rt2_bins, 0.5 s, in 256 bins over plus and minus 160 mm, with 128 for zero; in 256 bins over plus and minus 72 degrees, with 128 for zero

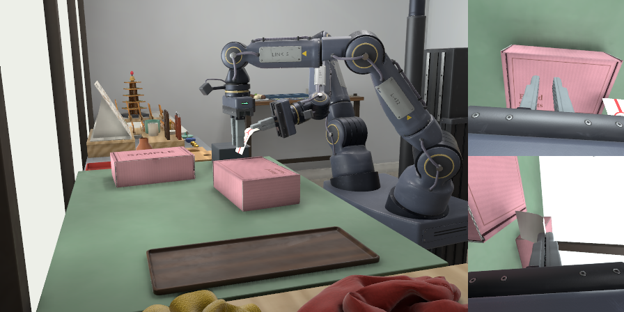R 414 -169 169, 97 -4 -25, 25 -1 97, 0. L 533 -8 163, 0 0 -100, -2 -100 0, 20. Base. Camera 952 1089 377, -34 -92 -21, -94 35 -2

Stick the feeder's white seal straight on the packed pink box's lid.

0 144 200 125 128 128 130 255 128 129 128 128 128 128 209 128 128 128
